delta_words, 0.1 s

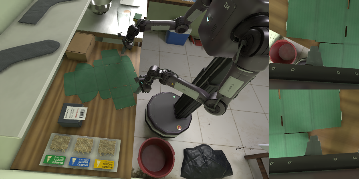R -22 799 855, -36 93 -12, -30 1 95, 0. L 97 799 478, -36 93 -11, -30 0 95, 0. Base. Camera 824, 8 85 53, 100 -10 0

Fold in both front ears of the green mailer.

R right 1 down 9 near 4 tipaway 0 open 1 L left 3 down 10 away 3 tipaway 0 B500500500
